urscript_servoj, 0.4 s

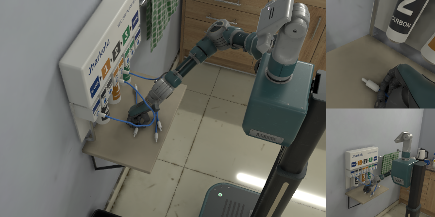R joints 54 38 -93 90 35 -31 68, 528 -23 -6, -11 31 -94, 97 25 -3, 0, tips 18 42 104, 19 55 105, 7 43 66, -10 40 59, -22 40 54. Torso joints 757. Camera 102 870 1436, 20 -57 -80, -94 -34 1
servoj([0.9481, 0.6701, -1.6182, 1.5753, 0.6133, -0.5477, 1.1944])
rq_move(255)
set_thumb([0.018, 0.042, 0.104])
set_index([0.019, 0.055, 0.105])
set_middle([0.007, 0.043, 0.066])
set_ring([-0.010, 0.040, 0.059])
set_little([-0.022, 0.040, 0.054])
set_torso([0.757])

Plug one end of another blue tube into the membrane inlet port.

servoj([0.9272, 0.6990, -1.5744, 1.6534, 0.5602, -0.6238, 1.2613])
rq_move(254)
set_thumb([0.023, 0.067, 0.083])
set_index([0.025, 0.030, 0.087])
set_middle([0.007, 0.044, 0.064])
set_ring([-0.010, 0.041, 0.057])
set_little([-0.022, 0.041, 0.052])
